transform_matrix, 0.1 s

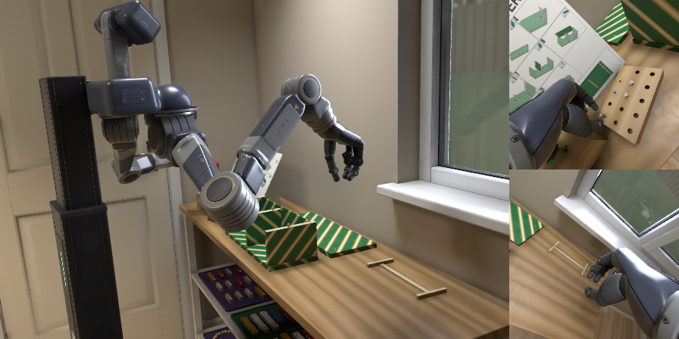R 403 -449 1093, 0 0 -100, 99 -17 0, 14, tips 15 32 125, 23 61 126, 6 61 126, -10 40 66, -22 39 60. L 540 421 825, 0 -1 -100, -87 49 -1, 8, tips 15 -31 125, 16 -63 126, 6 -44 74, -10 -40 66, -22 -39 59. Base. Camera -341 -1223 1330, 53 83 -20, 83 -55 -6
right matrix: 0.171 0.985 0.000 0.403 0.985 -0.171 0.004 -0.449 0.004 -0.001 -1.000 1.093; gripper: 0.014; thumb: 0.015 0.032 0.125; index: 0.023 0.061 0.126; middle: 0.006 0.061 0.126; ring: -0.010 0.040 0.066; little: -0.022 0.039 0.060
left matrix: -0.493 -0.870 0.003 0.540 -0.870 0.493 -0.005 0.421 0.003 -0.005 -1.000 0.825; gripper: 0.008; thumb: 0.015 -0.031 0.125; index: 0.016 -0.063 0.126; middle: 0.006 -0.044 0.074; ring: -0.010 -0.040 0.066; little: -0.022 -0.039 0.059
base: 0.000 0.000 0.000

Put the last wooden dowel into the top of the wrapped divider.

right matrix: 0.171 0.985 0.000 0.403 0.985 -0.171 0.005 -0.449 0.005 -0.001 -1.000 1.093; gripper: 0.015; middle: 0.006 0.062 0.126; little: -0.021 0.039 0.059
left matrix: -0.501 -0.865 0.002 0.541 -0.865 0.501 -0.006 0.421 0.004 -0.004 -1.000 0.825; index: 0.015 -0.063 0.126; ring: -0.010 -0.040 0.065
